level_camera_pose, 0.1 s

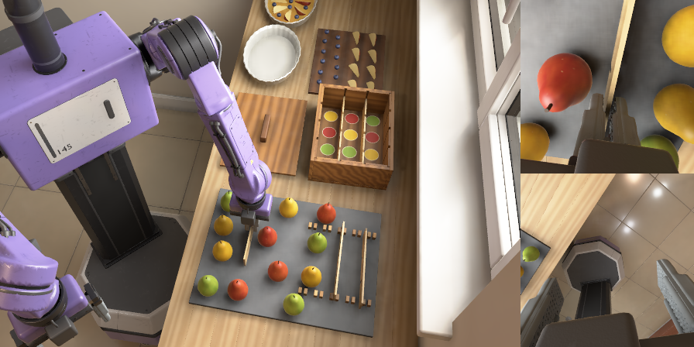R -301 806 245, 0 100 0, -80 0 -60, 94. L -30 1153 620, 0 100 0, -98 0 19, 10. Base. Camera 1205, -1 83 56, 100 1 0
R425701311500600500420500440094 L492788405500600500402500519010 B500500500

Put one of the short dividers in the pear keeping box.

L492789405500600500402500519010
